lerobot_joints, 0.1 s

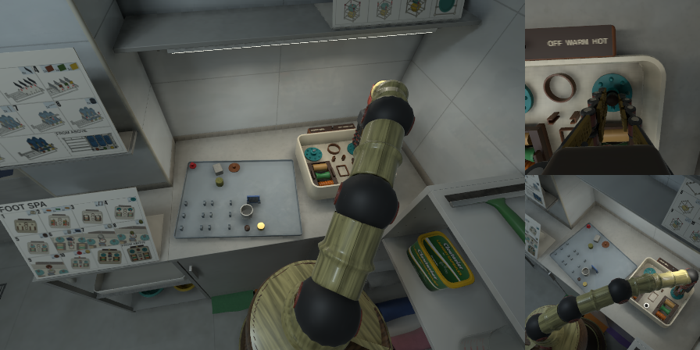R joints 57 54 17 48 0 61 -33, 469 -665 904, 0 0 -100, -41 -91 0, 20. Torso joints 255. Base. Camera 39 142 1738, 50 -32 -81, -54 -84 0
{"j1.pos": 56.7, "j2.pos": 54.3, "j3.pos": 17.0, "j4.pos": 47.5, "j5.pos": 0.1, "j6.pos": 60.5, "j7.pos": -32.6, "grip.pos": 15, "t1.pos": 255.1, "forward.pos": 0.0, "left.pos": 0.0, "turn_left.pos": 0.0}

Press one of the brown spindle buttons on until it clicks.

{"j1.pos": 56.7, "j2.pos": 54.8, "j3.pos": 17.1, "j4.pos": 47.3, "j5.pos": 0.1, "j6.pos": 60.3, "j7.pos": -32.7, "grip.pos": 10, "t1.pos": 255.0, "forward.pos": 0.0, "left.pos": 0.0, "turn_left.pos": 0.0}
